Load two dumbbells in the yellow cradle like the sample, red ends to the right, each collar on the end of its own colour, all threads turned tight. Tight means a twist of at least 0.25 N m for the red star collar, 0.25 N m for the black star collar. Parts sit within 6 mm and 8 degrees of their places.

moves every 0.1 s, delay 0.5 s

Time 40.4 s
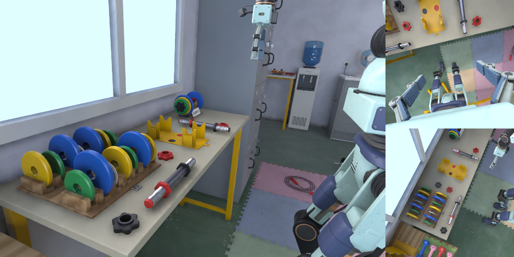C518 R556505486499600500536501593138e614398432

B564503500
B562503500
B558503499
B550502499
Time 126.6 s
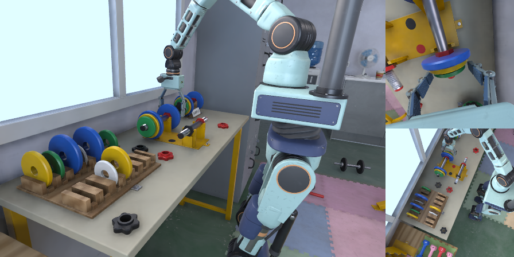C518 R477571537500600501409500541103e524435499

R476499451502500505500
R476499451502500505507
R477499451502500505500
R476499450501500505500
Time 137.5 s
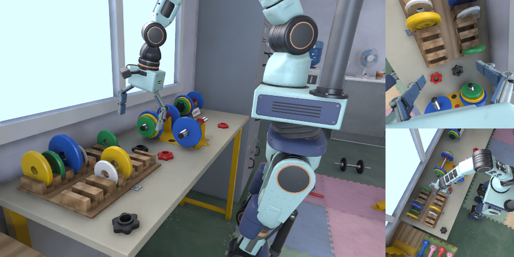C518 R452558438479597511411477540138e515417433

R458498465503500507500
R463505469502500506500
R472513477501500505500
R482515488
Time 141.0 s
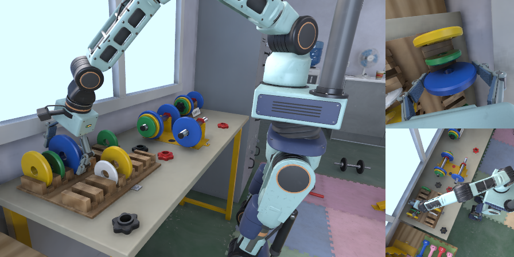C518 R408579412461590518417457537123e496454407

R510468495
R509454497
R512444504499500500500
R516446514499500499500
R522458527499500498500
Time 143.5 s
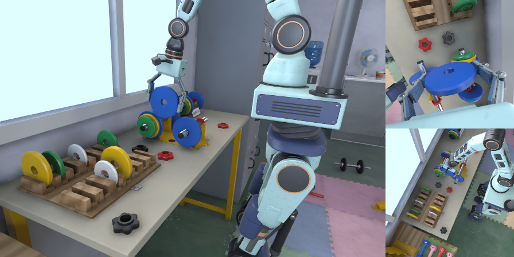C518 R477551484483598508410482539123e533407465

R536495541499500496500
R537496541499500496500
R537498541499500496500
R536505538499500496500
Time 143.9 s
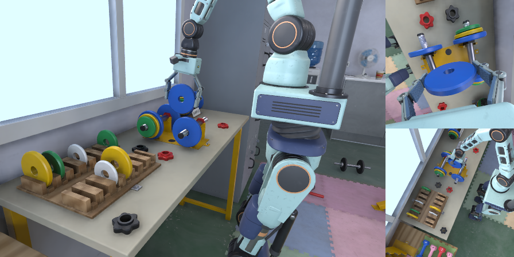C518 R493550502489599505409488540123e542407475

R533515535499501496500
R525530525499501497500
R515541514500500498500
R506544501
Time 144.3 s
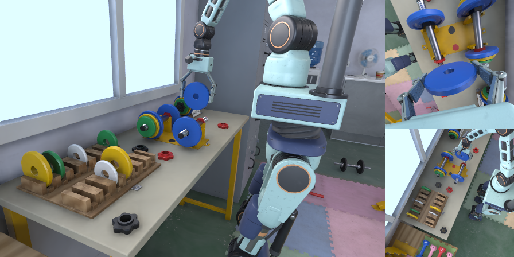C518 R509550520495600502408495540123e550409484

R500540495
R498526494
R498513495
R499503497
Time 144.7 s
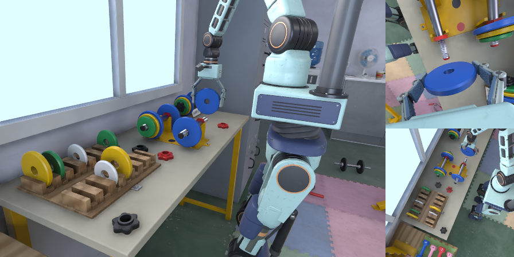C518 R521564531500600500409500540123e549418498

R499500498
R500498499
hold
hold
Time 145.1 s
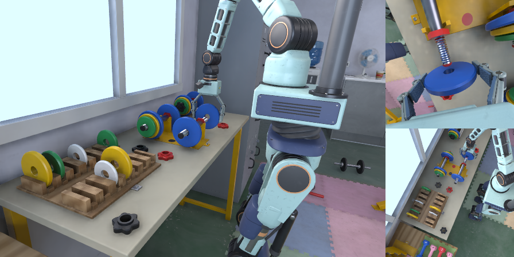C518 R520578530500600501408500540123e542427505

hold
hold
hold
hold
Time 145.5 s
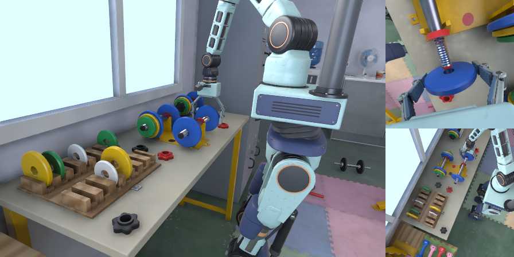C518 R520579530500600501409500540123e542428505

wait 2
R499495496501500500500
R497495492502500499500
R495495487
R493496484
R492496480
R490496476
R489496476
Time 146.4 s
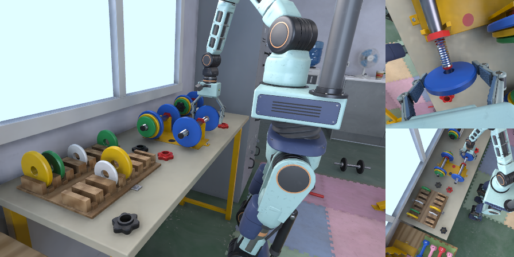C518 R520579528500600502409500540123e540427503

R490496477
R493496482
R496497488
R498497495
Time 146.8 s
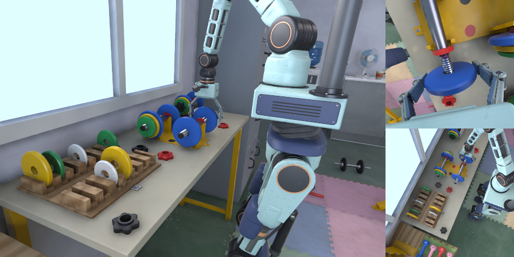C518 R516579520501600503409500540123e534425498

R500500498500500500515
hold
hold
hold
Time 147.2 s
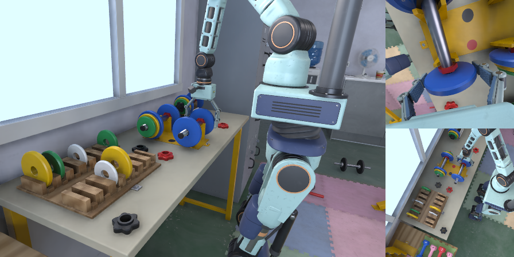C518 R512579512501600503409500540123e529425494

hold
hold
R500500500
R500499500
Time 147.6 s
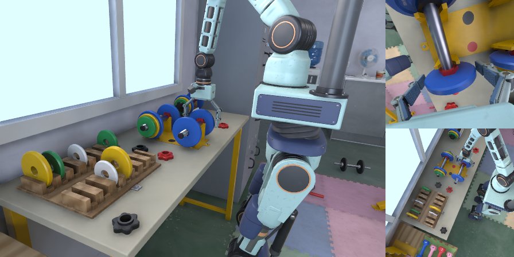C518 R512579512501600503409500540138e529424493

R500493501
R501485502
R501471503
R500462501e524474481
R491464486e515475472
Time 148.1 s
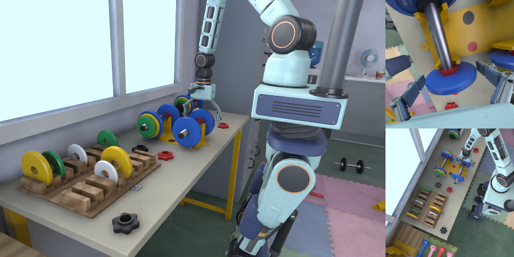C518 R512579512501600503409500540138e529424493

R481474468499500500493e502481469
R473485457
R471494454
R471498452
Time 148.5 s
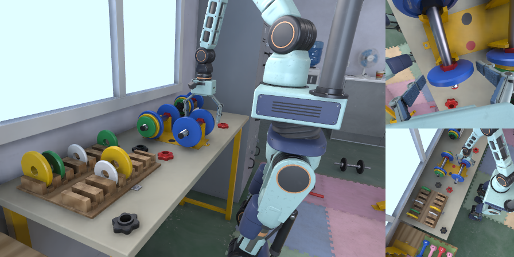C518 R513570512501600503409500540138e537416488

R471498452
R471497452
R471497453
R471498453
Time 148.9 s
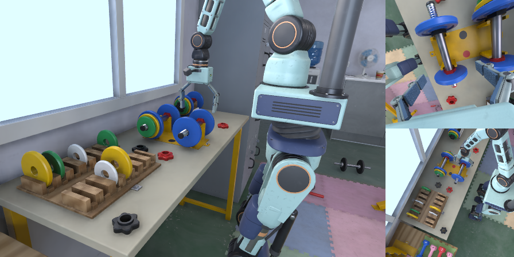C518 R504560499501600502409500540131e534411475

R472498452
R471498453498500501500
R471497453498500501494
R471497453
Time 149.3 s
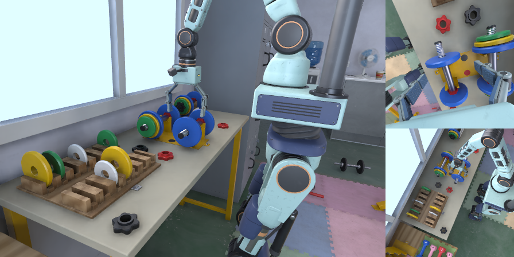C518 R491559478501600502409500540131e527410463

R472498453
R471498452
R471498452e488510474
R471498453e488511474
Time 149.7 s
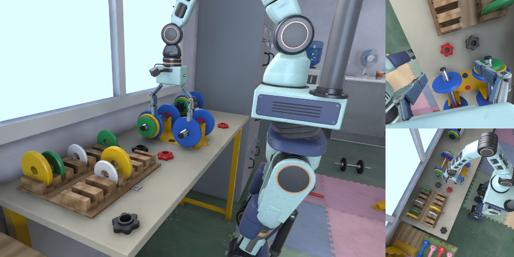C518 R479558457501600501409500541131e521412452

R471498454e488512477
R471498452499500501500e487514477
R472499454
R475506460
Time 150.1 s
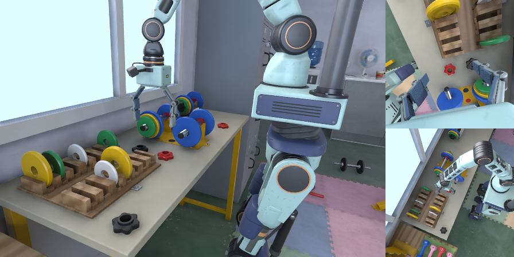C518 R466557436501600501409500540125e515416441

R481515469
R490517483
R496513494
R500508500
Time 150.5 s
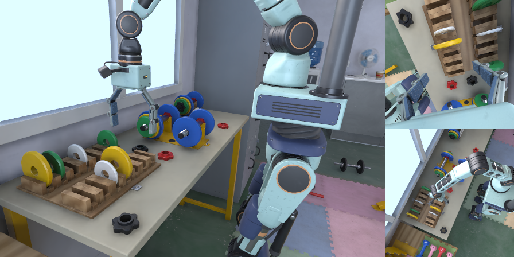C518 R454556416501600500409500541125e509422431

R501505501
hold
hold
hold
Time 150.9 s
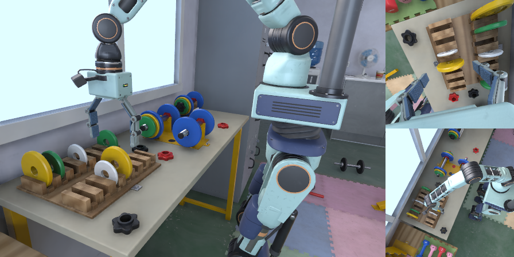C518 R447561404501600500409500541125e504430426

hold
hold
R499504500
R499509500
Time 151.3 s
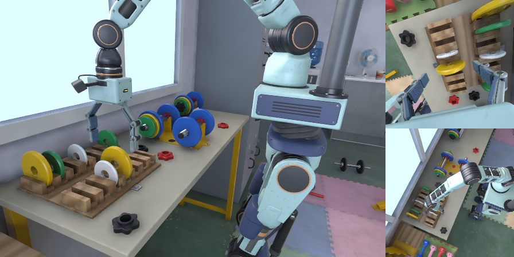C518 R447563404500600500409500540125e504430426

R500518501
R500524501
R500528500
R500526500
R500520500
R500512500
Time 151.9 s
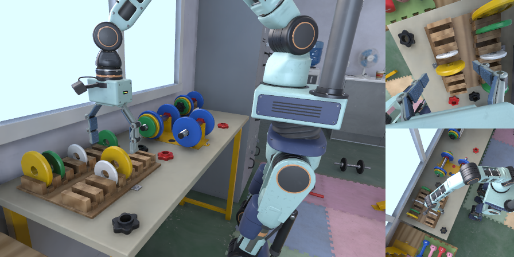C518 R447565404500600500409500541125e502432426

hold
R500501500
hold
R500500500500500500466
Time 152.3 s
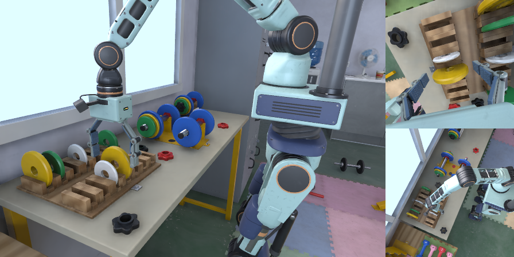C518 R447577405500600500409500541125e498439424

hold
hold
hold
hold
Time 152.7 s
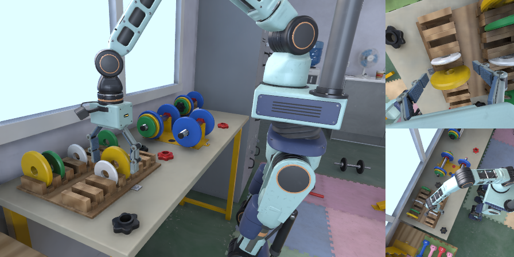C518 R447579405500600500409500541125e497440424

R500500500
hold
hold
R500494500
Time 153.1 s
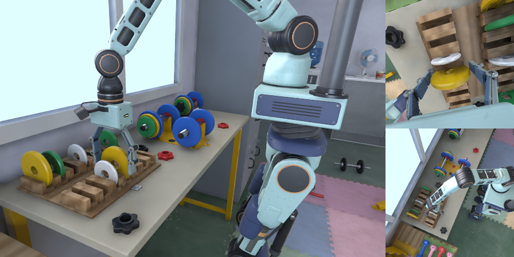C518 R447579405500600500409500541104e497440424

R500485500
R499470500
R502459503
R511458515
R522468528
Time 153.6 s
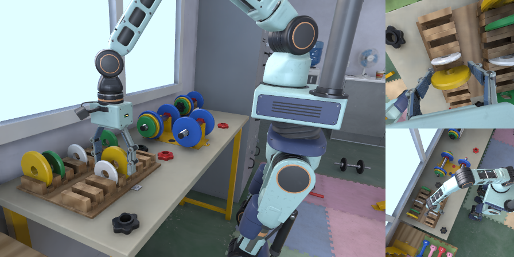C518 R447579405500600500409500541104e497440424

R529486538
R532502541
R533510541
R534510541
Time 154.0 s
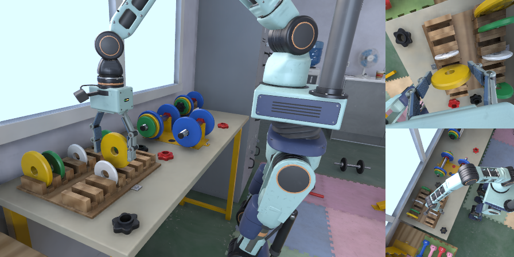C518 R449565407500600500409500540104e504429428

R533509541
R534510542
R534510542
R532510540
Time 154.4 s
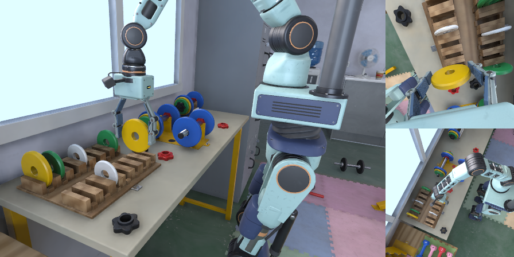C518 R462564424499600500409500540104e510421437

R530510537
R526510533500500499500
R517509522
R507508510
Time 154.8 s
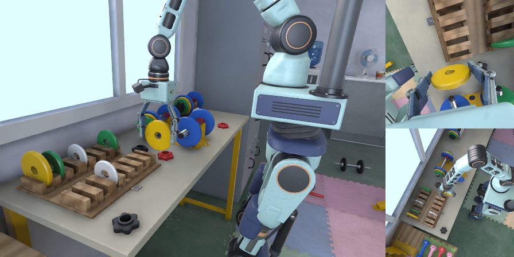C518 R477569442499600500409499540104e512419447

R503505503
R501502501
hold
hold
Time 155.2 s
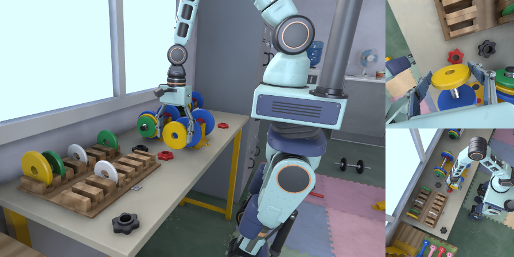C518 R487575456499600499409500541104e512421457

hold
hold
hold
R502496504
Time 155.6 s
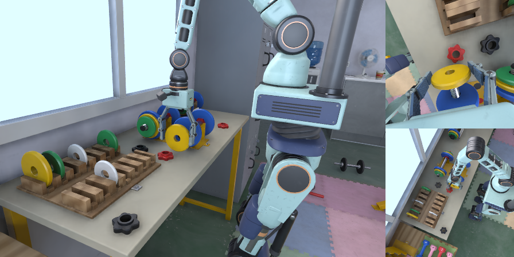C518 R488577457500600500409500540104e510422457

R505496508
R507496513
R508497517
R510498522
R512498524
R510498520
R506498513501501500500
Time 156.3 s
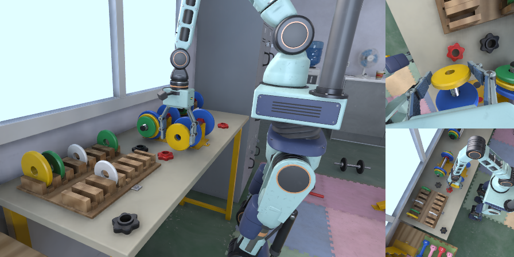C518 R489576459500600500408500540104e511421460

R502498506
R501500502500500500514
R500500501
hold
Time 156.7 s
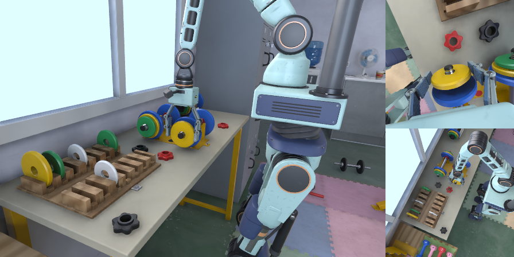C518 R494576469500600499409500541104e514421467

hold
hold
hold
R500494499
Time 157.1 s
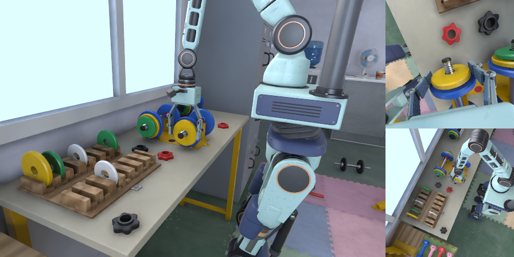C518 R495577471500600500409500541110e515421468

R500486498
R499474497e520481491
R496465495500500500503e528475487
R486465487501500500500e525478483
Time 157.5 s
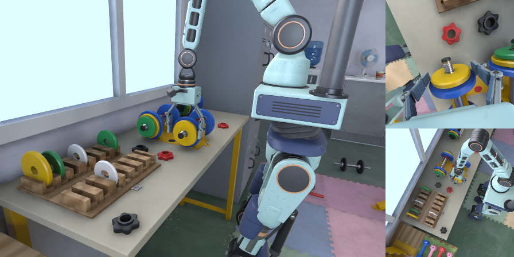C518 R494576471500600500409500541118e515421468

R476472478501500501500e515486480
R466484470501500502500e500495478
R462494467501500503500
R460499466501500503500
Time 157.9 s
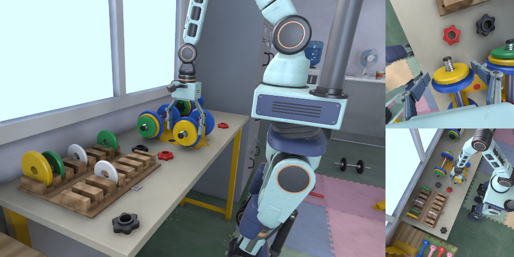C518 R494568470499600500409500541118e523414465

R460499465501500503504
R460499465501500504500
R460499465502499504500
R459499465502499504500
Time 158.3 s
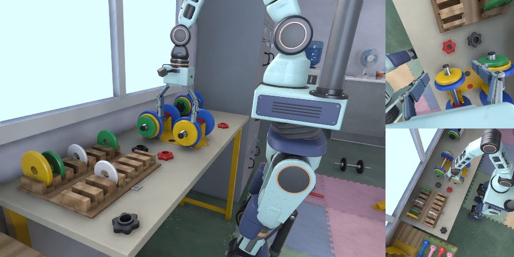C518 R483558460497600501409497541121e524411455

R460499465501500504500
R460499465501500504500
R460499465501500504500
R460499465501500504500
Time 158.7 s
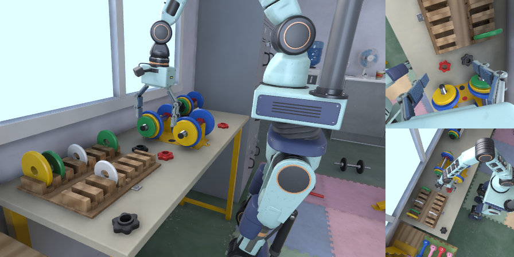C518 R465558445493600503409492541125e517415445

R460499465501500504500
R460499465501500504500
R461499465502500504500
R460499465502499504500
